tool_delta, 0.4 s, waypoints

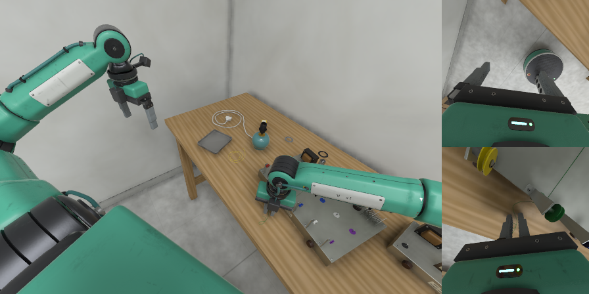R 167 586 300, 0 100 -1, 94 0 -34, 13. L -253 322 470, 0 100 0, 86 0 -52, 110. Base. Camera 605, 0 69 73, 100 0 0

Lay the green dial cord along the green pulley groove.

R500500509 L500500500500500500500 B500500500
